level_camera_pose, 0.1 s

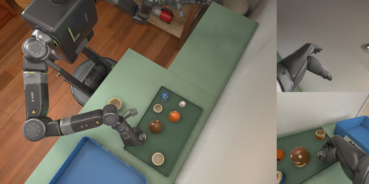R 20 933 88, 52 85 13, 23 0 -97, 10, tips 16 30 125, 16 65 125, 7 45 63, -10 43 56, -22 42 51. L 220 577 552, 41 -17 -90, -85 28 -44, 96, tips 15 12 123, 21 -106 124, 4 -106 125, -13 -107 122, -28 -104 102. Base. Camera 986, 0 95 32, 100 0 0
R505733272552585513523500403010t500500500i500500500m500500500r500500500l500500500 L555644388541483410415528456096t500500500i500500500m500500500r500500500l500500500 B500500500

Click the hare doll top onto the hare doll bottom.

R507725274552585512523500403025t499488500i499511500m500498507r500498506l500499504
